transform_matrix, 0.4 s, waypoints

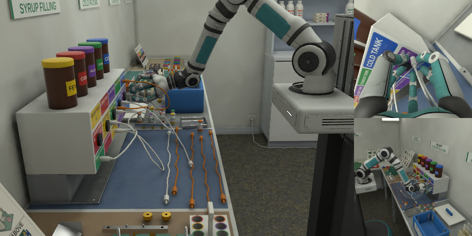R 708 -265 983, 96 10 -24, -26 30 -92, 36, tips 0 -27 147, 25 -8 147, 15 21 147, -15 20 147, -26 -8 147. Base. Camera 496 1192 1375, 2 -94 -33, -100 -2 -2
matrix: 0.015 -0.263 0.965 0.708 -0.949 0.300 0.097 -0.265 -0.315 -0.917 -0.245 0.983; gripper: 0.036; thumb: 0.000 -0.027 0.147; index: 0.025 -0.008 0.147; middle: 0.015 0.021 0.147; ring: -0.015 0.020 0.147; little: -0.026 -0.008 0.147
base: 0.000 0.000 0.000

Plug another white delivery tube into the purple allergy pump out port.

matrix: 0.018 -0.260 0.965 0.688 -0.950 0.296 0.097 -0.265 -0.311 -0.919 -0.242 0.996; gripper: 0.033; thumb: 0.000 -0.025 0.147; index: 0.024 -0.008 0.147; middle: 0.014 0.020 0.147; ring: -0.014 0.020 0.147; little: -0.023 -0.008 0.147
